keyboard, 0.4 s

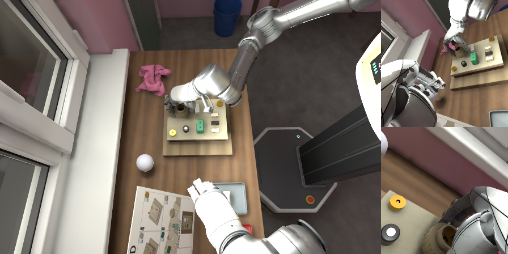R -56 780 383, 0 100 1, -99 0 12, 44, tips 14 21 134, 26 82 135, 7 82 135, -11 43 68. L 45 585 21, 0 100 0, 50 0 -87, 104, tips 9 10 133, 25 -112 135, 6 -113 135, -11 -113 131. Base. Camera 871, -3 93 37, 100 3 0

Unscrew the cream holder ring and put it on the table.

R> f1 w1 q43 x15 thumb 0 2 1 index 0 -2 0 middle 0 -2 0 ring 0 0 -4 L> w1
